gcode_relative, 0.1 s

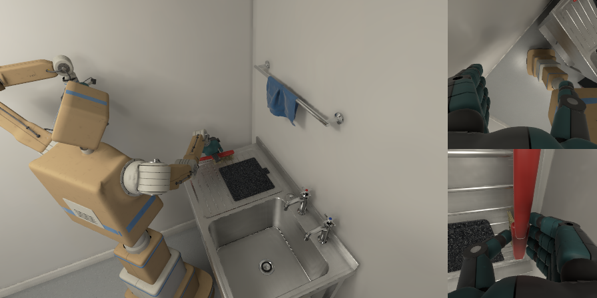R 718 -99 957, 41 -12 -91, 69 69 22, 30, tips 0 -35 180, 43 21 183, 14 21 183, -14 21 183, -43 21 183. L 281 340 1447, 0 0 -100, 0 -100 0, 156, tips 0 97 180, 43 -93 183, 14 -93 183, -14 -93 183, -43 -93 183. Camera -364 -722 2098, 67 35 -66, 41 -91 -7

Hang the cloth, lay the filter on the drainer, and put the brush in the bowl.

T1 G91 G1 X-4.6 Y-4.0 Z10.3 A0.0 B0.0 C0.0 S14.9
